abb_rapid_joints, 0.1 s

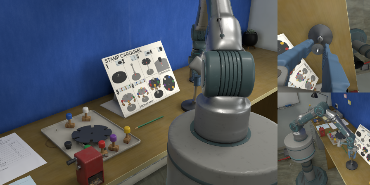R joints 39 52 89 0 40 -98, 502 -389 142, -1 0 -100, -85 53 1, 31. Torso joints 260. Base. Camera -465 636 755, 74 -52 -43, -58 -81 -1
MoveAbsJ [39.4,51.5,89.3,-0.3,39.5,-97.5], vmax, fine, tool0;
g_MoveTo 30.8;
Set_torso [259.8];
Set_base [0.0,0.0,0.0];

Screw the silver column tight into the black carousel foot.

MoveAbsJ [39.3,51.4,89.4,-0.4,39.3,-95.1], vmax, fine, tool0;
g_MoveTo 0.0;
Set_base [0.2,0.1,0.0];
